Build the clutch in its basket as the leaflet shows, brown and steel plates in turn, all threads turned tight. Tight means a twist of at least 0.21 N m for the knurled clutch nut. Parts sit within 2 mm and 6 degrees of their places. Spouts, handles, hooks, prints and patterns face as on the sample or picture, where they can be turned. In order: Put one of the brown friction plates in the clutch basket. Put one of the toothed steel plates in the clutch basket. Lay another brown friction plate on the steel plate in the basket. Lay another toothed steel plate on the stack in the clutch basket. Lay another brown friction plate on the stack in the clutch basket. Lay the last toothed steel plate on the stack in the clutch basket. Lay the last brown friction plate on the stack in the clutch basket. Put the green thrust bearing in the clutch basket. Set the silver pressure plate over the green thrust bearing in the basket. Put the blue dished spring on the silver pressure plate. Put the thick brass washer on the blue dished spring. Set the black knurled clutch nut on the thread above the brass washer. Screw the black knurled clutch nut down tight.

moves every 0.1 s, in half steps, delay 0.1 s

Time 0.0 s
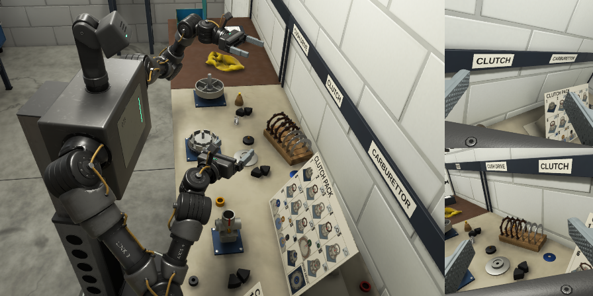C541 R516691476555507584583486447110e468729372 L535658577585507448448496415110e444703625

hold
R500496500 L500494500
R500484500e500484500 L500484500e500484500
R500468500e498468499 L500466500e500468500
R498450499e502452499 L498452499e500452500
R498440499e513440497 L498440499e503442505
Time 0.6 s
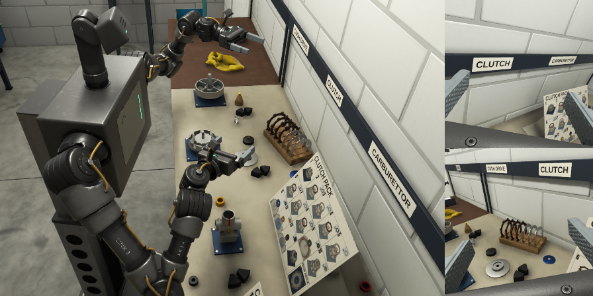C541 R516687476555507584583486447110e469726372 L535653577585507448448496415110e445700625

R498444499e509444498 L499444498e501444504
R500450500e502450499 L501450498e501450502
R500454500e498454499 L500456500e500454500
R500452500e498454499 L500454500e501454498
R500454500e498454499 L500452500e500454500
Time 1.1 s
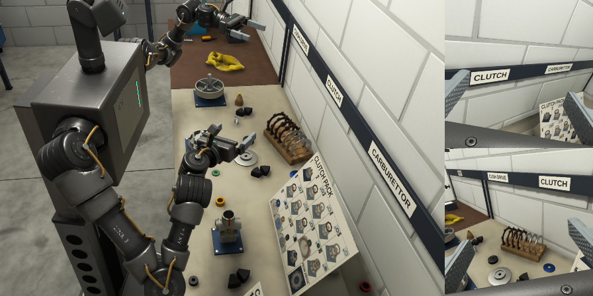C541 R516673476555507584583486447110e470713372 L535640577585507448448496415110e445687626

R498456499e496456501 L500454500e500456500
R501464498e487464503 L500462500e497464495
R501480498e485480502 L500480500e497480495
R500492500
hold
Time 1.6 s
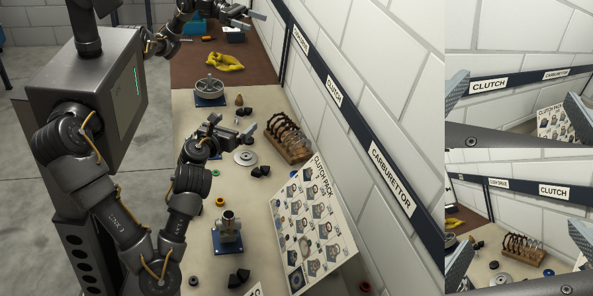C541 R516665476554507584583486447110e468704372 L535632577585507448448496415110e445678625

hold
hold
hold
hold
L501500498498500501500
L506502493495502505500
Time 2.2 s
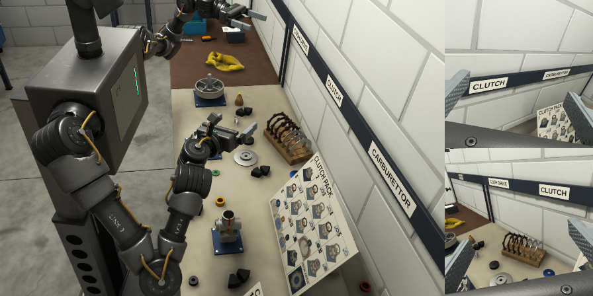C541 R516665476555507584583486447110e469704372 L535632577585507448448496415110e445678625

L513504489490504507500
L519506485484506512500
L524510480479506517500
L530514475474508520500
L535518472470508525500
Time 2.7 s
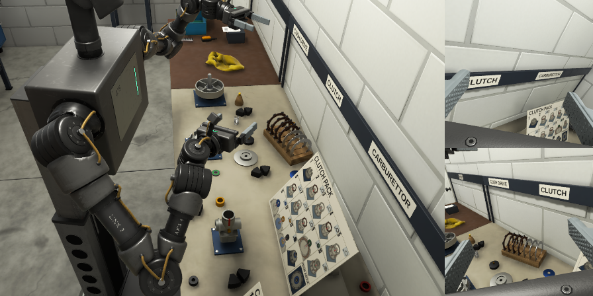C541 R516665476555507584583486447110e469704372 L539634574583508444446483417110e447676625

L541524472467508530500e520482503
L545530473464506533500e517478505
L549540472460506539500e517480505
L551546475459504543500e520480503
L554554478458500544500e520478503
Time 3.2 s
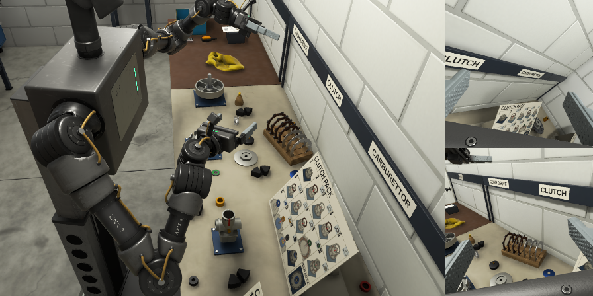C541 R516665476555507584583486447110e468704372 L549640567576512437451448431110e451672626

L556564485457496548500e520476503
L555576490459494551500e517476505
L552584500458490553500e515476504
L549590510460486553500e513472506
L544596521463482552500e511472505
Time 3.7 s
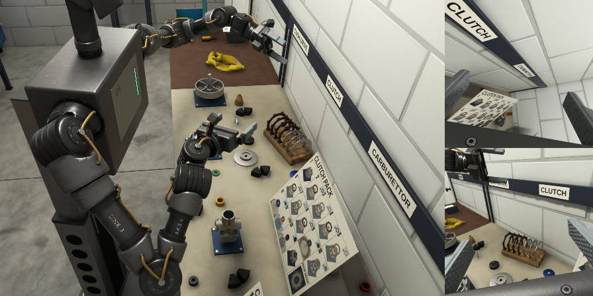C541 R516665476555507584583486447110e469704372 L562656564572519433482413455110e456667627

L538602534465478550500e507474506
L531606544468476549500e505476505
L524608555470474548500e502474507
R500500500 L516604563473472544500e502474507
L509602571476470541500e496476507
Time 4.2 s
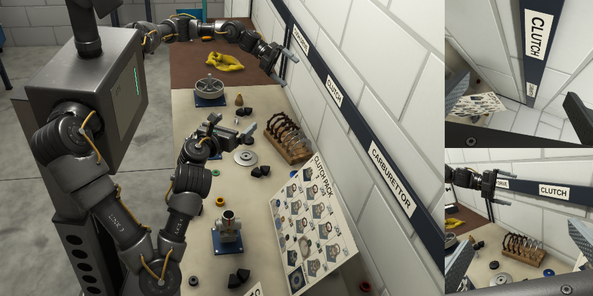C541 R516665476555507584583486447110e468704372 L571681572573531439527405484110e458661628

L502596575479470538500e494476507
L494588579483470533500e494478507
L488580580484470529500e494482507
L485570577487472525500e492486506
L482562572488476521500e495486505
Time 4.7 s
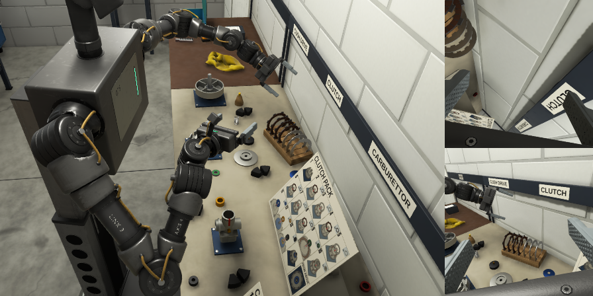C541 R516665476555507584583486447110e468704372 L571704590575543451555417510110e458655629

L482550565491478518500e495488505
L482542557492482514500e497492503
L485532548495484511500e497492503
L488524534495488509500
L492514521498492506500
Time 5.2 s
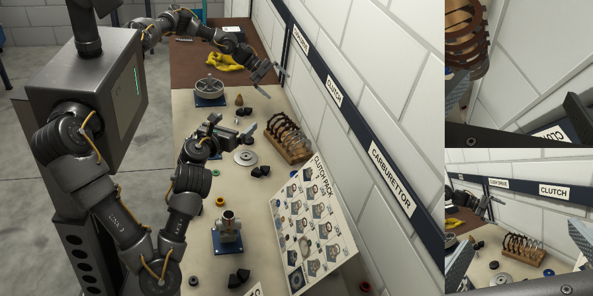C541 R516665476555507584583486447110e468704372 L567716606576551460563427527110e456653630

L495506509
hold
L500500500
hold
hold
L500512500500500500460
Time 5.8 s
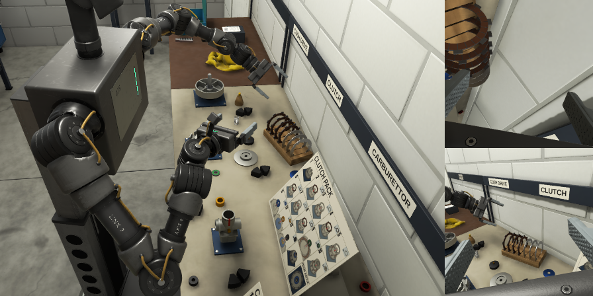C541 R516665476555507584583486447110e468704372 L566718609576552462564429530110e456652631

L500530500500500500460
L499558498499500502460
L499578498499500502460
L500592500500500500460
L499590502501500498460
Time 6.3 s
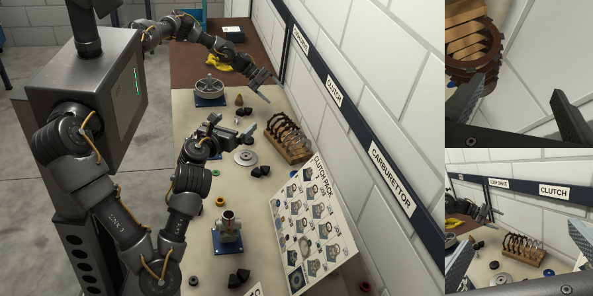C541 R516665476555507584583486447110e468704372 L566730608576553462564430530070e458658629

L500572500500500500468
L498548499
L500522500
hold
hold
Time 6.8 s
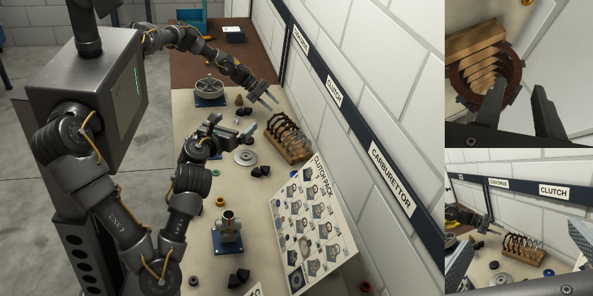C541 R516665476555507584583486447110e469704372 L566743609576553462564429530031e462668624

hold
L505502497
L512508493
L525518486
L535524481500498500500
L541528478
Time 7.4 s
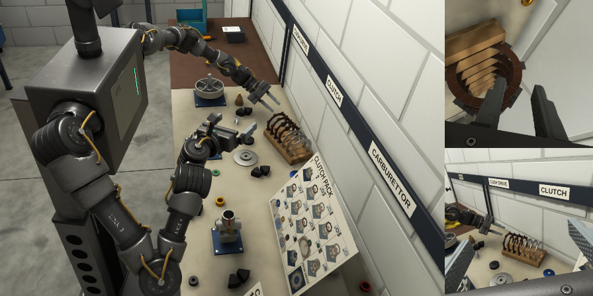C541 R516665476555507584583486447110e468704372 L568745608576553462564430530031e464670622

L541528480
L532522484
L520514489
L510506494
hold
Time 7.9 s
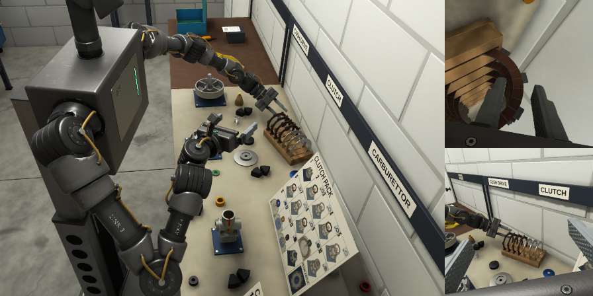C541 R516665476555507584583486447110e469704372 L577751603576553462564430531031e472677615

hold
L500500500500500500475
hold
hold
hold
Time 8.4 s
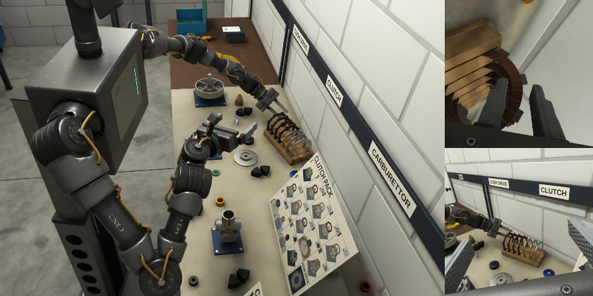C541 R516665476555507584583486447110e468704372 L577751603576553462564429531020e472677615

hold
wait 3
L498494499
L498488499
L500474500
L500458500
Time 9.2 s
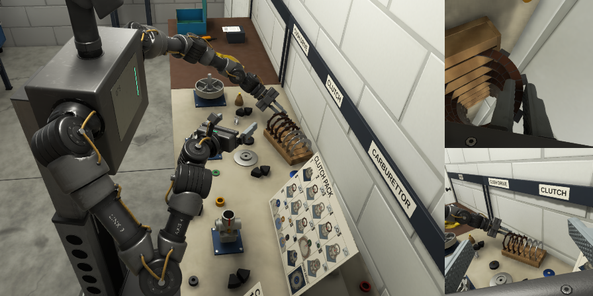C541 R516665476555507584583486447110e468704372 L577750603576553463564429531011e472676616

L500436500
L498420499
L494406498502502499500
L487406494507506498500e473434536
L469420485516514494500e465434536
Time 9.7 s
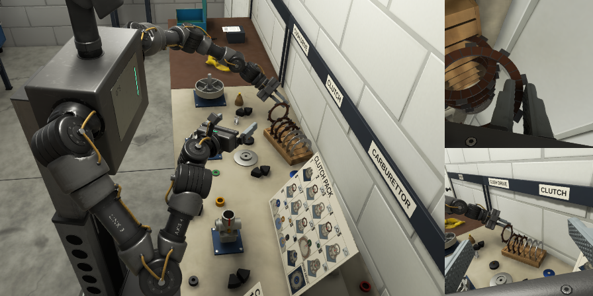C541 R516665476554507584583486447110e468704372 L577734603576553463564429530011e468667622

L452440478525524491500
L428468469535536487500
L411492463544546483500
L396512456551552481500
L387526452554558478500
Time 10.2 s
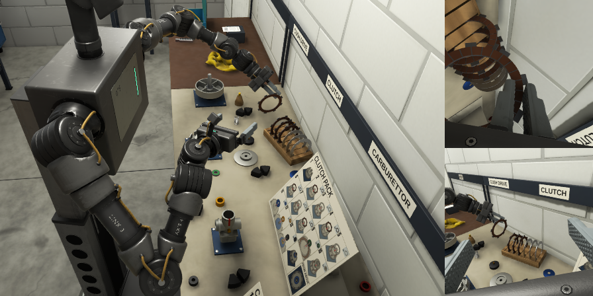C541 R516665476554507584583486447110e469704372 L564722597572556459560420498011e457653630

L384530449553562475500
L382532448553564473500
L382530448552564471500
L382530448550566468500
L382530448547566467500
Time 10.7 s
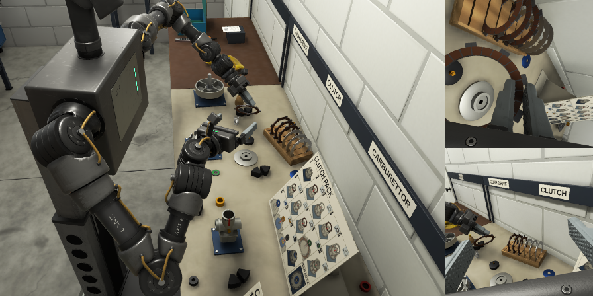C541 R516665476554507584583486447110e469704372 L536729586562562452526426439011e447644634

L381530450545566467500
L381530450543566466500
L383530451541568464500
L384528449537568463500
L384530449536570462500
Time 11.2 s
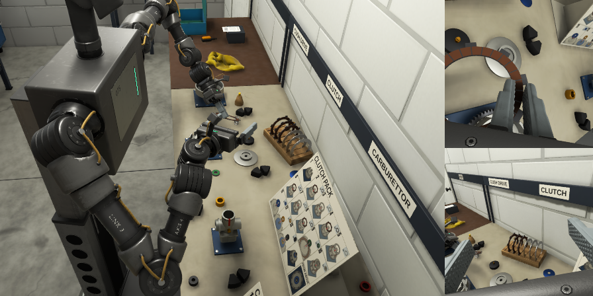C541 R516665476554507584583486447110e469704372 L507736574551565444467455417011e441640635

L391532453531564463500
L400538457527560464500
L418544465521548470500
L439550473517538478500
L461550483511524484500
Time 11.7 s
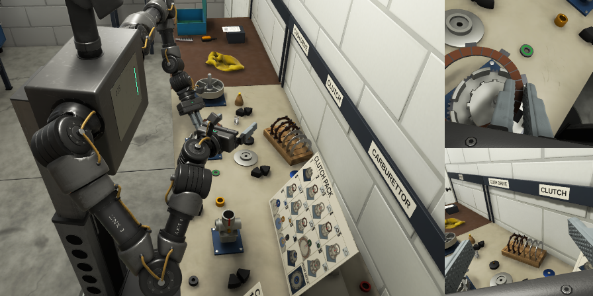C541 R516665476554507584583486447110e469704372 L482744563540566437421491440011e441643635

L477544492507514491500
L490534497
L496524499
L500512500
hold
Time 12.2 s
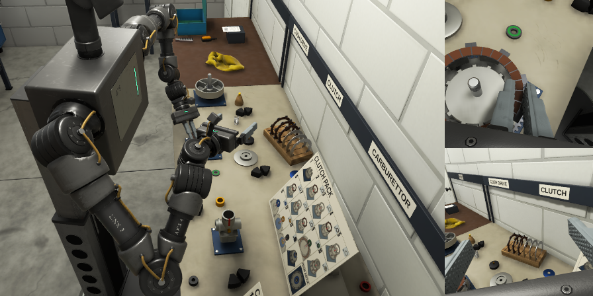C541 R516665476555507584583486447110e469704372 L476754560538567436414500449011e442652634

hold
L500502500
L500506500
L498508499
L498508499500500500513
hold
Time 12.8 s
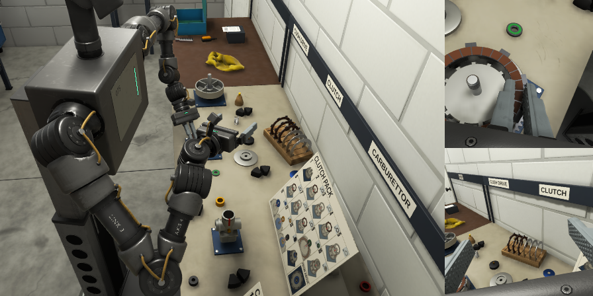C541 R516665476555507584583486447110e469704372 L476756560538567436414500449011e442653634

hold
L498502499500500500500
hold
hold
L499490498
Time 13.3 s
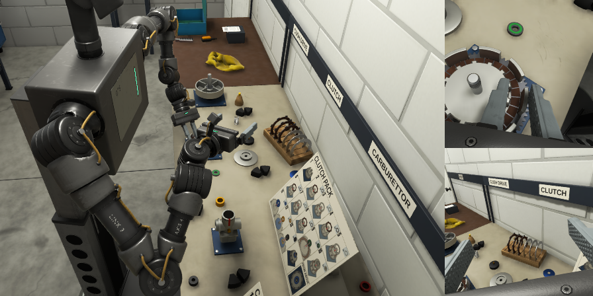C541 R516665476555507584583486447110e469704372 L476756561538567436414500449024e442653634

L499476498
L504456499499498502500
L510442501498494506540
L528436504495484517540
L548440505492472527540
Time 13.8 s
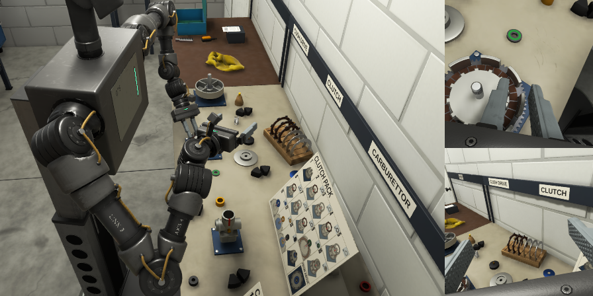C541 R516665476555507584583486447110e469704372 L477749561538567437415498448024e441647635

L573458508489456540540
L590478511484444550540
L604492513482434555540
L611498512482430557529
L613498513484426556500
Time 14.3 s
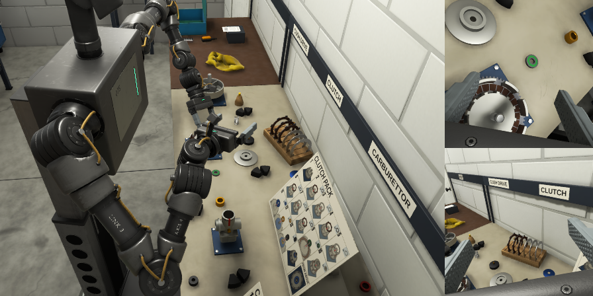C541 R516665476555507584583486447110e469704372 L494740562536574443446467423096e442642635

L613498513485422554500e556540485
L611498512485420552500e564540480
L613498513486420550500
L610500514487418548500
L613500513488416544500
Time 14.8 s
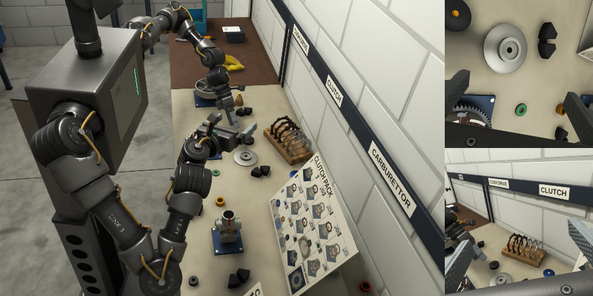C541 R516665476555507584583486447110e469704372 L521740566534583456520448417110e456652631

L611500512486416542500
L611498512487414538500
L611498512490412537500
L611498512490412535500
L611498512489412530500
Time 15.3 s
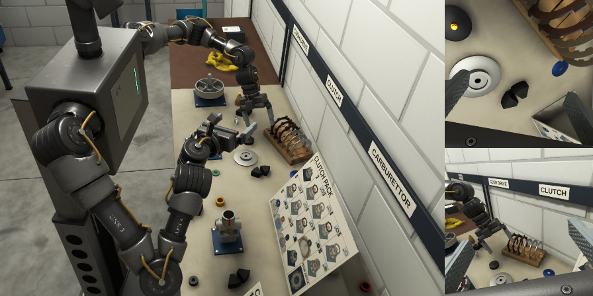C541 R516665476555507583583486447110e469704372 L549740569530590469583459461110e476661620

L608500514492412527500
L598508513494418523500
L583518509495430517500
L560528508497448512500
L542530507500464508500
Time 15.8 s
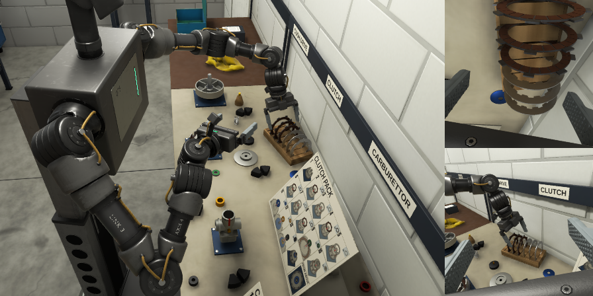C541 R516665476555507583583486447110e469704372 L573741571526595482594479528110e498664600

L521528506501482504500
L510522503
L501514502501498498500
L499506502
hold
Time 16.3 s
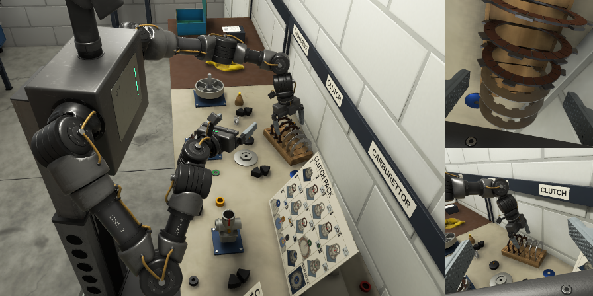C541 R516665476555507584583486447110e469704372 L579747572525596486589483543110e503666592

hold
L503506497
L506516493
L509528490
L511538489500502500500
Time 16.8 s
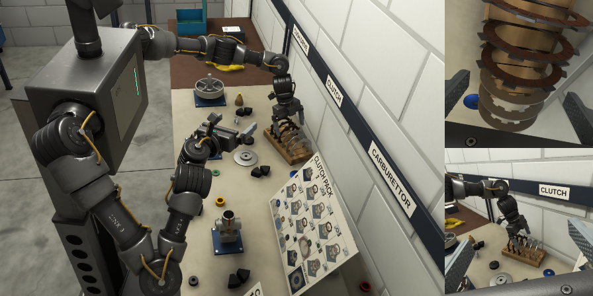C541 R516665476555507584583486447110e469704372 L580748572526596486588482543110e504667591

L511544489
L512544493
L509538496
L506530500
L502522501
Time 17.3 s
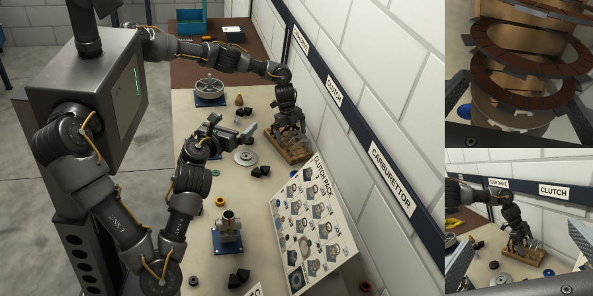C541 R516665476555507584583486447110e469704372 L582758570526596485589483542110e507670582

L501514502
hold
hold
L500500500
L500500500500500500489
hold
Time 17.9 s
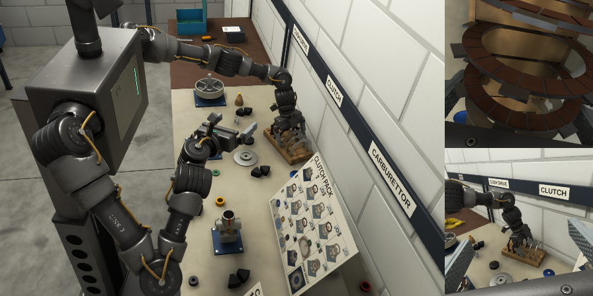C541 R516665476555507584583486447110e469704372 L583761570526596485589482542110e508672579

hold
hold
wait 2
L500494500
L500488500
L500474500
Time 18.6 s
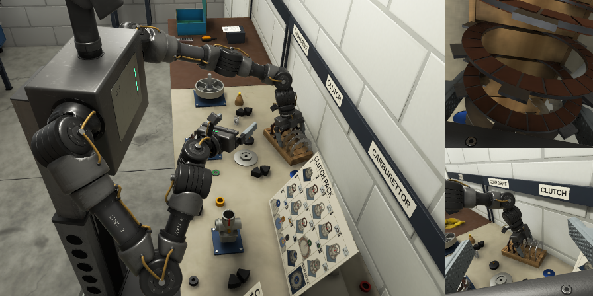C541 R516665476555507584583486447110e469704372 L583761570526596485589483542105e508671579

L498462499
L498442499
L498424499
L496408499501502498500
L491404495501506496500e484456550
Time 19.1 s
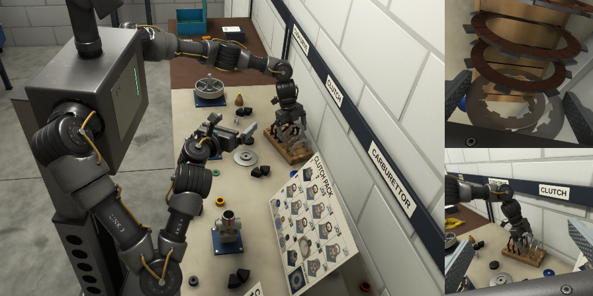C541 R516665476554507584583486447110e469704372 L583750570526595486589482542105e507667586

L479412486503516490500e468464562
L465426478505526483500
L449446467507538475500
L437462459511546468500
L424478454517556461500
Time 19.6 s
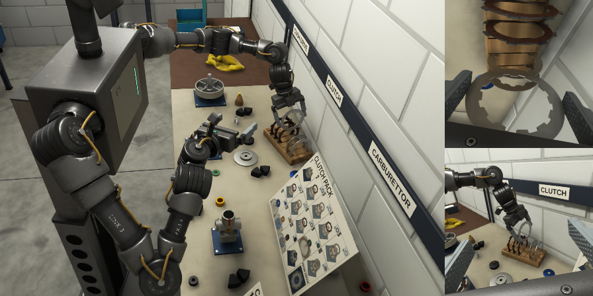C541 R516665476554507584583486447110e468704372 L577731566534593485592471527105e498660601

L415488449521562454500
L412494452526564453500
L412496459530564452500
L417494470534562451500
L419496484539562451500
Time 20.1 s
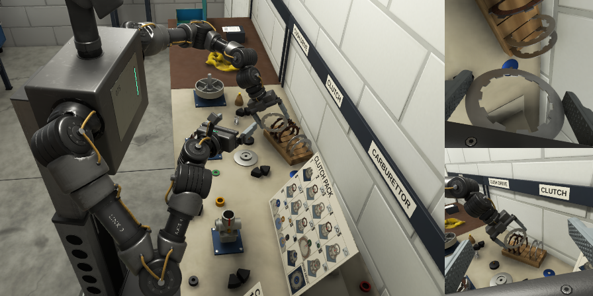C541 R516665476554507584583486447110e468704372 L557727556557580479575439475106e478662618

L423494501541560451500
L422496518545560452500
L422494534545558450500
L419494544543556450500
L414494547541552449500
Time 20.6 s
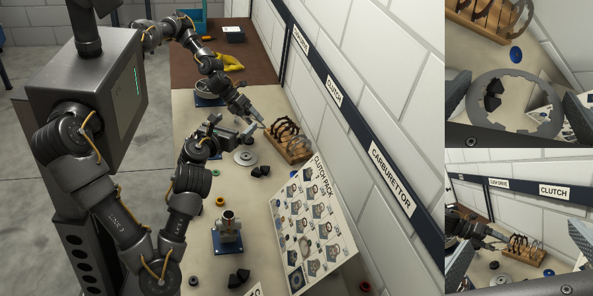C541 R516665476554507584583486447110e468704372 L538726557572562470523437426106e456658629

L408494545541548451500
L399494534536542452500
L392496524534538451500
L385498511530532452500
L384500505527528456500
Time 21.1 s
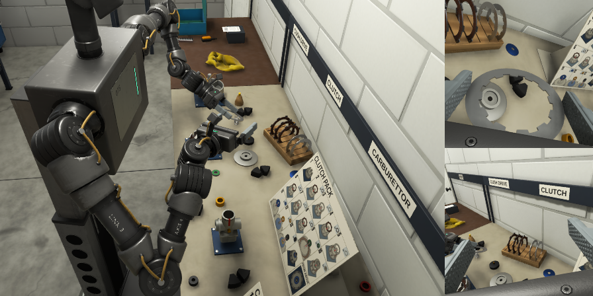C541 R516665476554507584583486447110e468704372 L515724566580543458471466411106e442649634

L392510499523522461500
L409522497520518466500
L430540497514514473500
L451554497510510480500e492568485
L471568498505506489500
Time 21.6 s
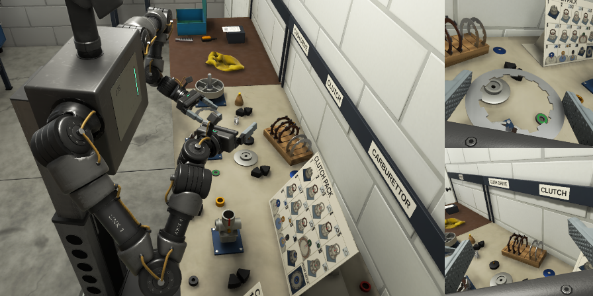C541 R516665476554507584583486447110e468704372 L491728567582527450449496414106e437657633

L488578499
L496582499
L501578498
L501564498
L500552500
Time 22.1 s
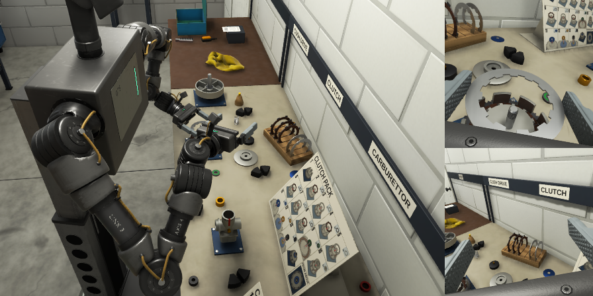C541 R516665476555507584583486447110e469704372 L487746567582524448447500415106e436674628

L500536500
L500524500
hold
hold
hold
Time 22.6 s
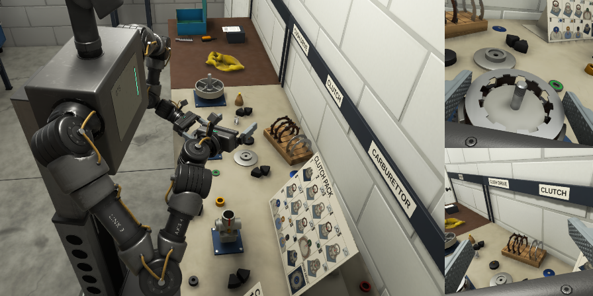C541 R516665476555507584583486447110e469704372 L487754567582524448447500415106e435681625

L498502499
L498506499
L498506499500502500500
L500506500500502500510
hold
hold
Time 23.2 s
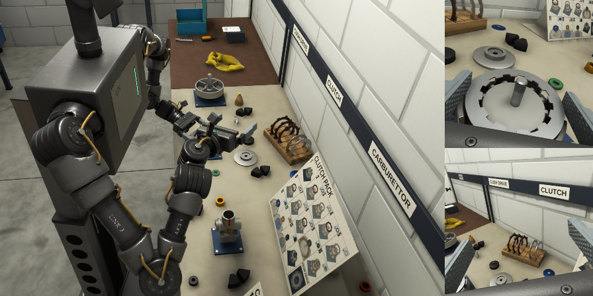C541 R516665476555507584583486447110e469704372 L487755567582524448446500416109e435681624

hold
hold
hold
L500490500
L500478500
L504460501499500502500
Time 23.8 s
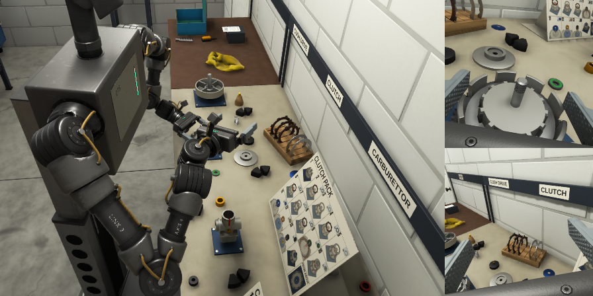C541 R516665476555507584583486447110e469704372 L487754567582524448446500416110e435681625

L510448503495498505460
L526440511486494513460
L545440519476490520460
L569450530462484533460
L587466537449478542460
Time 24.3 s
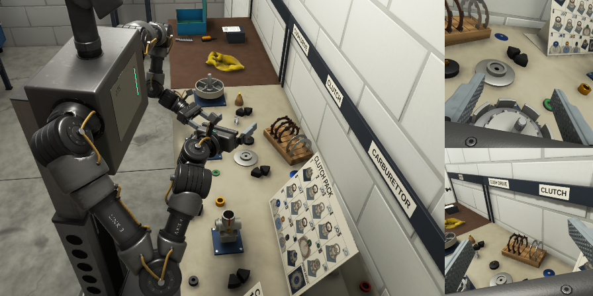C541 R516665476555507584583486447110e468704372 L493742569582527449451485414070e437669630

L604480544441474548468
L613490548438470551500
L616492551435466554500
L616494551435464554500
L615494549435462553500
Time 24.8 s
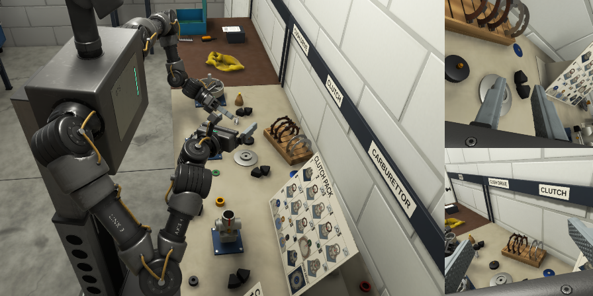C541 R516665476555507584583486447110e469704372 L519738580580536452489430429031e443658632

L617494549435460553500
L616492551436458551500
L615494551436456551500
L613496548437454549500e548516484
L611498548440454545500e553522480
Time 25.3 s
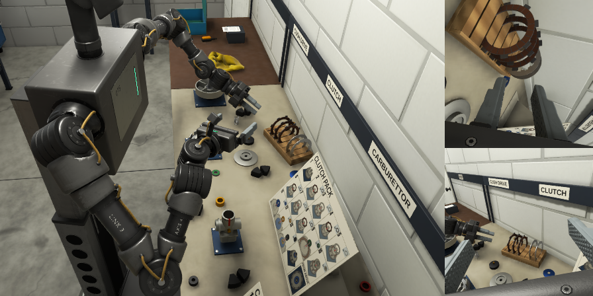C541 R516665476555507584583486447110e469704372 L548737592579545458540411480031e450658631

L596506542447460539500
L578516534457466534500
L558522524468474524500
L539524517479480515500
L519524507490490507500
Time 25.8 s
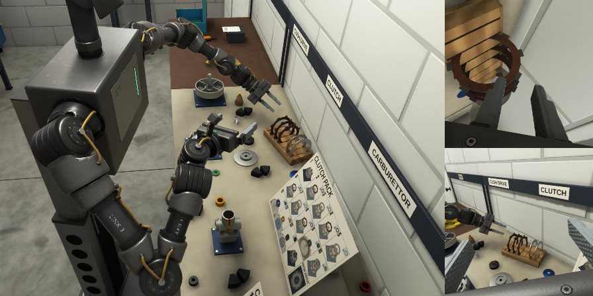C541 R516665476555507584583486447110e469704372 L568740601576552462563427527031e462665625

L506520502
L500512500
hold
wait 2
L505502497
L514508494
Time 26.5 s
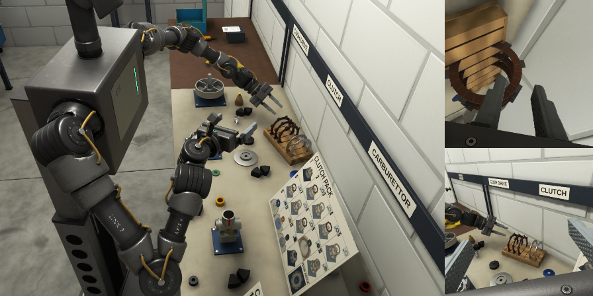C541 R516665476555507584583486447110e468704372 L569743601576552462564429530031e464669623

L527518487
L536524483
L541528478
L541526478
L532524482
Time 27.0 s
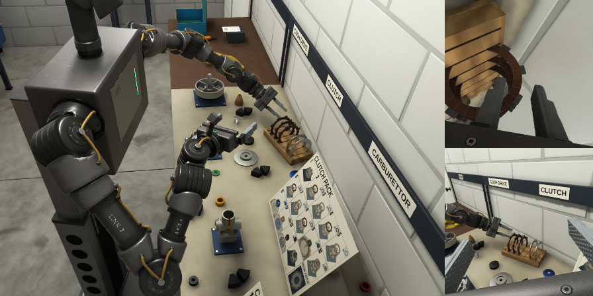C541 R516665476555507584583486447110e468704372 L576747598576552462564429530031e470674618

L522514489
L510508494
L502502499
hold
L500498500500500500475
